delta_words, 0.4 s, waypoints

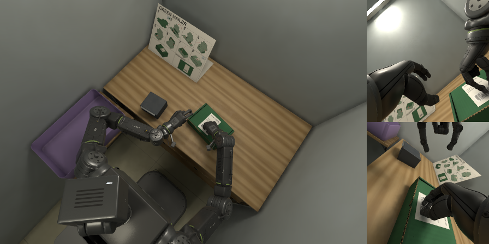R 137 1115 324, -7 99 14, -45 -15 88, 7, tips 13 29 105, 20 49 105, 5 48 105, -8 34 56, -18 33 50. L 30 1012 363, 53 69 49, -51 72 -47, 45, tips 13 -10 105, 20 -68 105, 5 -68 105, -8 -34 55, -18 -33 50. Base. Camera 1223, 1 95 32, 100 -1 0

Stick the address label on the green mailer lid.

R left 3 down 10 near 4 tipaway 0 close 1t500501499i500500500m500500500r500500500l500500500 L down 1 close 1t500500500i500500500m500501500r500499499l500500500 B500500500
